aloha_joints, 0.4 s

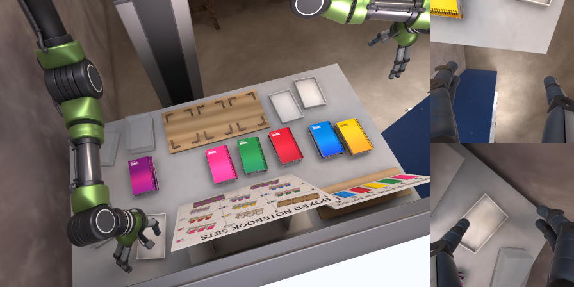R joints 2 27 60 22 -91 43, 676 -218 124, 40 -13 -91, 57 -74 36, 103, tips 0 -61 146, 12 59 147, -12 59 147. L joints 58 33 61 -36 -113 -67, 316 715 194, 0 0 -100, -100 0 0, 126, tips 0 75 145, 12 -74 147, -12 -74 147. Torso joints 785. Base. Camera 755 26 881, -40 6 -91, 27 96 -6
[1.019, 0.576, 1.063, -0.635, -1.970, -1.174, 1.00, 0.000, 0.075, 0.145, 0.012, -0.074, 0.147, -0.012, -0.074, 0.147, 0.037, 0.474, 1.040, 0.377, -1.591, 0.742, 0.82, 0.000, -0.061, 0.146, 0.012, 0.059, 0.147, -0.012, 0.059, 0.147, 0.785, 0.000, 0.000, 0.000]

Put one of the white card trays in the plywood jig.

[1.018, 0.574, 1.071, -0.636, -1.976, -1.177, 1.00, 0.000, 0.075, 0.145, 0.012, -0.074, 0.147, -0.012, -0.074, 0.147, 0.038, 0.472, 1.050, 0.377, -1.599, 0.744, 0.82, 0.000, -0.061, 0.146, 0.012, 0.060, 0.147, -0.012, 0.060, 0.147, 0.760, 0.000, 0.000, 0.000]
